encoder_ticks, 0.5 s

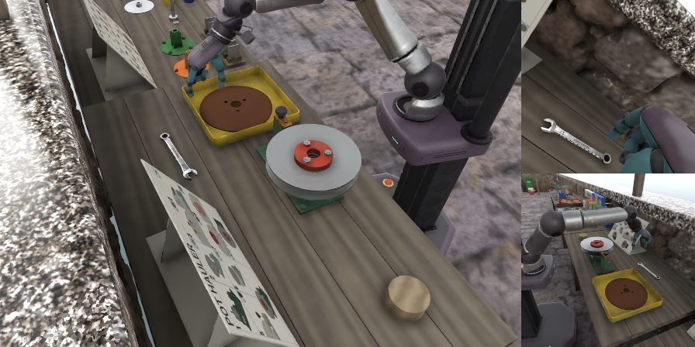R joints 41 48 68 63 -43 55 0, 703 -30 995, 1 2 -100, 96 27 1, 49, tips 15 3 124, 15 90 125, 6 43 74, -10 40 66, -21 39 60. Torso joints 536. Base. Camera 772 926 1674, -15 -66 -73, -98 22 1
2512,2597,2822,2769,1559,2675,2048,49,15,3,124,15,90,125,6,43,74,-10,40,66,-21,39,60,536,0,0,2048

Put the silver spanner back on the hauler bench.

2523,2580,2826,2780,1564,2684,2044,49,16,3,124,15,90,125,6,43,74,-10,40,66,-21,39,60,536,0,0,2048
